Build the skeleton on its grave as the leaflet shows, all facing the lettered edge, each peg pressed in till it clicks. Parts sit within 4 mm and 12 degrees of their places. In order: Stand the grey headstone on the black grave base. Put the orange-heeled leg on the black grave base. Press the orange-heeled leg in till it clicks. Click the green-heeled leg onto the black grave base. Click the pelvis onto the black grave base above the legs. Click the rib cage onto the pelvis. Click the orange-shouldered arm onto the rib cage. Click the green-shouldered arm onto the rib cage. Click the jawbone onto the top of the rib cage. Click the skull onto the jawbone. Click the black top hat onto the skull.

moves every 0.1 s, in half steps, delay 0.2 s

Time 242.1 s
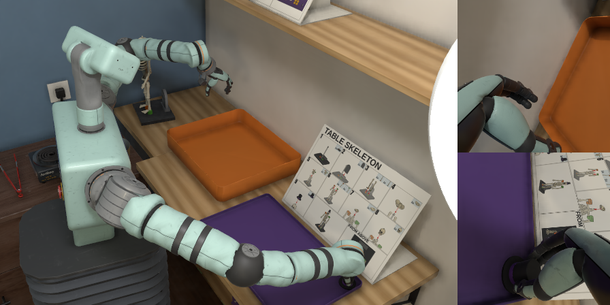C535 R588757470526597496514500599026t513520605i517559605m504558606e511692421 L493694621485595526409497459061t512497605i518424606m504424606e413663635

Rt501517496i500491498m500496498
Rt501515496i500491498
Rm500495498
Ri500490497
Rm500494498
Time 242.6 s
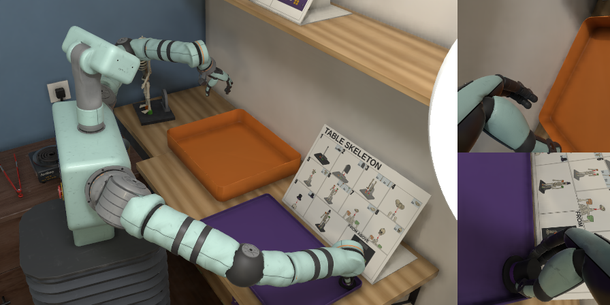C535 R588757470526597496514500599023t513522604i518559605m504558605e511692421 L493694621485595526409497459061t512497605i518424606m504424606e413663635

Rt501514496
R497494500t501515496i499490498
R496486501t501516496
R491472505501500501500
R481452517505498506500
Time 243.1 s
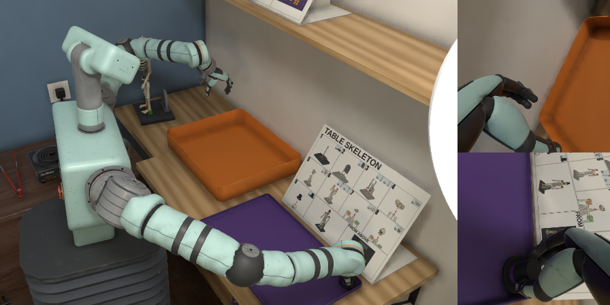C535 R588756470526597496514500599023t513522604i518558605m503558605e511692421 L493694621485595526409497459061t512497605i518424606m504424606e413663635

R470436530507498510500
R460434542509498516500
R451438553512498519500
R443446559510496520500
R440452565510496520500
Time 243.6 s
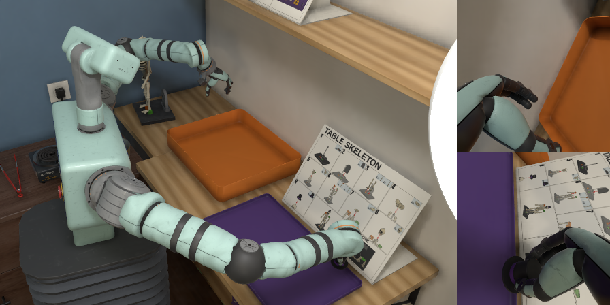C535 R580743478517599502513495599023t513522604i518558605m503558605e511685418 L493694621485595526409497459061t512497605i518424606m504424606e413663635

R439458566507498520500
R437462568506498519500
R433468572505496517500
R431470573502496517500
R433472572502498517500
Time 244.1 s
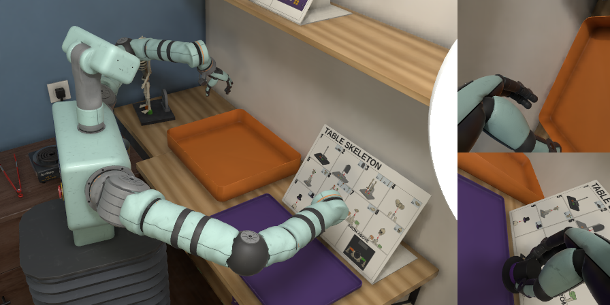C535 R562731499498599510512490599023t513522604i518558605m503558605e513679419 L493694621485595526409497459061t513497605i518424606m504424606e413663635

R433474572501498516500
R433476572499496517500
R431478573499496517500
R433480572498498515500
R434482570496498514500
